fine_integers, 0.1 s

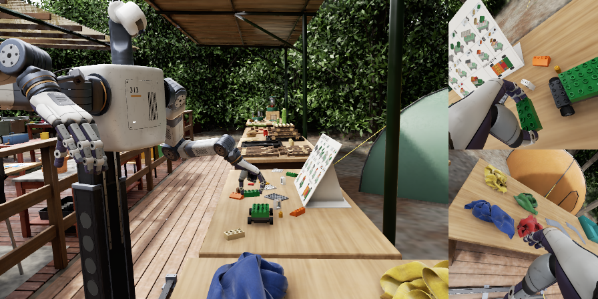R 359 -451 356, 0 0 -100, 100 0 0, 96, tips 15 -12 123, 21 106 124, 4 106 125, -13 107 122, -28 104 102. L 336 384 81, 0 0 -100, -83 -56 0, 58, tips 15 -9 125, 24 -82 125, 7 -82 125, -10 -43 56, -22 -41 51. Base. Camera 905 -874 468, -48 87 -15, 88 48 -4
35907,-45055,35624,-22215,-22211,4,9600,1496,-1204,12306,2110,10565,12424,396,10633,12532,-1254,10668,12163,-2814,10436,10223,33585,38351,8058,-27741,14678,68,5832,1502,-871,12458,2379,-8179,12544,670,-8227,12502,-1004,-4281,5613,-2165,-4143,5133,0,0,0

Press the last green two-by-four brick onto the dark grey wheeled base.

35904,-45043,35633,-22220,-22214,3,9600,1492,-1200,12307,2112,10562,12425,393,10631,12533,-1256,10666,12164,-2815,10434,10224,35202,37177,8156,-26282,17252,-38,4380,1594,-2989,12240,2276,-7042,12439,647,-7203,12314,-1016,-4310,5590,-2095,-4059,5210,1,-2,0
